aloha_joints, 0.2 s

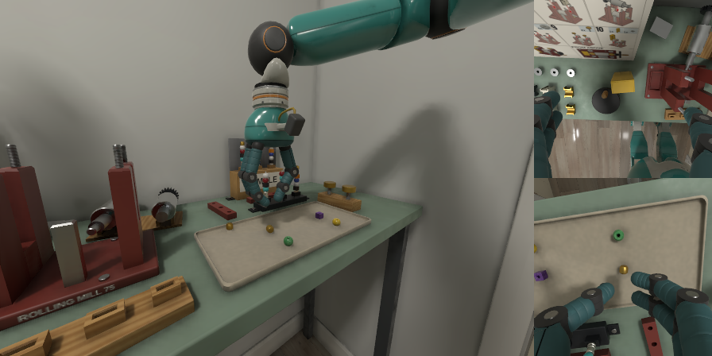R joints 130 85 -102 126 101 -73 -20, 424 -233 855, 0 0 -100, 9 100 0, 17, tips 0 -18 146, 12 16 147, -12 16 147. L joints 151 73 -97 89 -60 100 -43, 509 225 1080, 0 0 -100, 0 -100 0, 126, tips 0 75 145, 12 -74 147, -12 -74 147. Torso joints 366. Base. Head -34 10. Camera 170 -52 944, 81 -55 -18, -56 -83 0
[2.635, 1.280, -1.691, 1.562, -1.040, 1.753, -0.752, 1.00, 0.000, 0.075, 0.145, 0.012, -0.074, 0.147, -0.012, -0.074, 0.147, 2.277, 1.481, -1.784, 2.202, 1.761, -1.279, -0.355, 0.14, 0.000, -0.018, 0.146, 0.012, 0.016, 0.147, -0.012, 0.016, 0.147, 0.366, 0.000, 0.000, 0.000, -0.599, 0.183]

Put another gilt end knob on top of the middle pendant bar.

[2.635, 1.280, -1.691, 1.562, -1.040, 1.752, -0.752, 1.00, 0.000, 0.075, 0.145, 0.012, -0.074, 0.147, -0.012, -0.074, 0.147, 2.241, 1.469, -1.780, 2.212, 1.727, -1.258, -0.481, 0.14, 0.000, -0.018, 0.145, 0.012, 0.017, 0.147, -0.012, 0.016, 0.147, 0.366, 0.000, 0.000, 0.000, -0.598, 0.183]
